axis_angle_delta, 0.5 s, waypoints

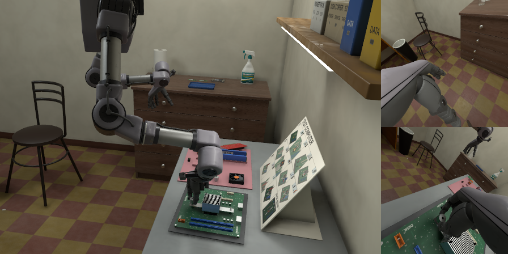R 292 -399 53, 0 -1 -100, -12 99 -1, 5, tips 13 32 124, 22 61 125, 5 44 70, -11 40 62, -27 38 56. L 219 359 139, 38 2 -92, 69 -67 27, 96, tips 15 12 123, 26 -105 124, 5 -106 125, -16 -106 122, -40 -102 103. Base. Camera 143 -1356 713, 12 92 -38, 99 -11 4

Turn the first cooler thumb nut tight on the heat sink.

right position: 0.0 -0.3 0.0; rotation: 0.00 0.00 -1.00 50.7; gripper: 0.0; thumb: 0.4 1.2 -0.4; index: -0.1 -1.2 -0.4; middle: 0.0 0.0 -0.5; ring: 0.0 0.1 -0.5; little: 0.0 0.1 -0.3
left position: 0.0 0.0 0.0; rotation: 0.93 -0.28 0.25 0.1
